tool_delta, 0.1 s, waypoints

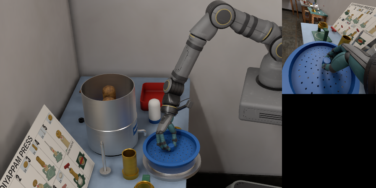R 62 968 1193, 30 88 -36, -80 3 -60, 17, tips 13 23 104, 18 53 105, 3 53 105. Base. Camera 1780, -3 53 85, 100 5 0

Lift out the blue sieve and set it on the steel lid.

R498500503500500500486t502512496i500491497m500497499
